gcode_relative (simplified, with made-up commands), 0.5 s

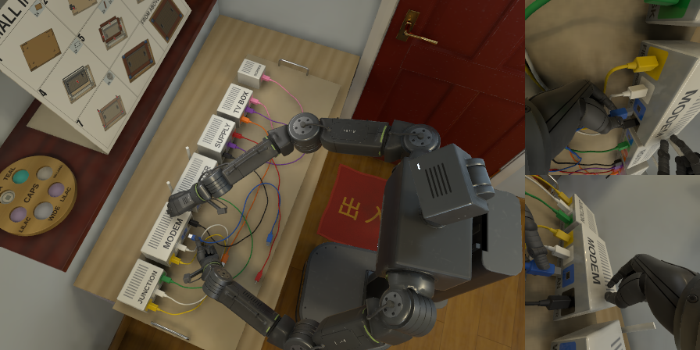R 706 10 107, 37 -2 -93, 69 67 25, 0, tips 9 31 103, 13 51 105, 6 37 62, -8 34 55, -18 33 50. L 629 68 51, 56 -83 -4, 0 -5 100, 2, tips 13 -29 104, 13 -49 105, 6 -38 52, -9 -36 47, -19 -35 42. Base. Camera 383 401 1397, 6 -41 -91, -98 -21 3

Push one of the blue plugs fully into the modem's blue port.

T1 G91 G1 X0.3 Y-0.2 Z-0.9 A0.0 B0.0 C0.0 S10.4
T1 M100 (thumb) 2.9 -2.3 -0.5
T2 G91 G1 X12.7 Y-3.2 Z-3.3 A-2.6 B0.8 C-0.7 S0.4
